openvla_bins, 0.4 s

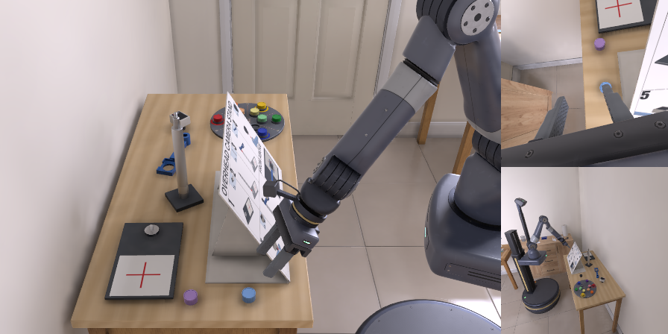R 32 182 998, -54 74 39, -20 -57 80, 52. Base. Camera 898, 0 -80 -60

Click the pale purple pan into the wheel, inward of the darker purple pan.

99 144 124 132 151 144 121 128 128 128
